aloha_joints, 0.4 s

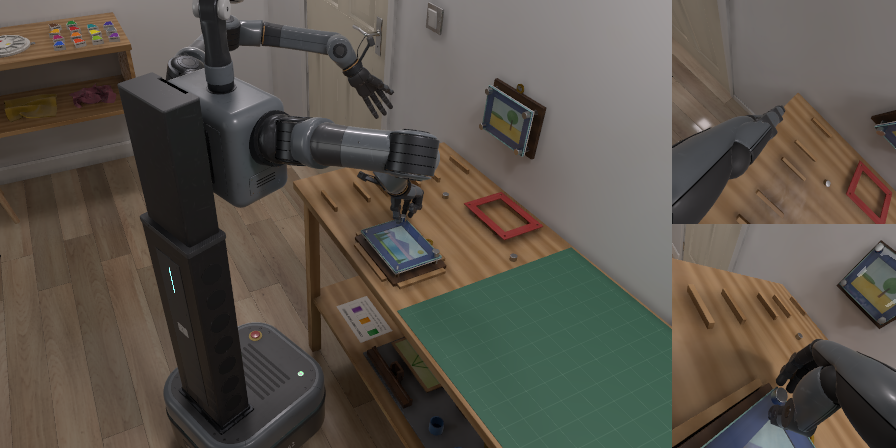R joints 69 105 -97 133 -138 35 -113, 411 -281 858, 0 -1 -100, 100 10 0, 26, tips 17 26 123, 25 68 124, 6 69 124, -13 40 66. L joints 83 55 -82 82 -72 46 -84, 626 -20 1029, -9 -86 -50, -65 -33 68, 27, tips 58 -103 74, 33 -140 101, 6 -153 101, -22 -144 97. Torso joints 648. Base. Camera -678 -1082 1867, 56 55 -61, 70 -71 0
[1.446, 0.961, -1.438, 1.435, -1.262, 0.798, -1.469, 0.28, 0.058, -0.103, 0.074, 0.033, -0.140, 0.101, 0.006, -0.153, 0.101, -0.022, -0.144, 0.097, 1.201, 1.828, -1.694, 2.317, -2.416, 0.602, -1.977, 0.27, 0.017, 0.026, 0.123, 0.025, 0.068, 0.124, 0.006, 0.069, 0.124, -0.013, 0.040, 0.066, 0.648, 0.000, 0.000, 0.000]

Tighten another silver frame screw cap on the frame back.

[1.447, 0.961, -1.438, 1.435, -1.263, 0.798, -1.468, 0.27, 0.058, -0.103, 0.074, 0.034, -0.142, 0.097, 0.006, -0.152, 0.102, -0.022, -0.144, 0.097, 1.199, 1.846, -1.710, 2.277, -2.328, 0.500, -2.135, 0.28, 0.017, 0.026, 0.123, 0.026, 0.068, 0.124, 0.006, 0.069, 0.124, -0.013, 0.040, 0.066, 0.648, 0.000, 0.000, 0.000]
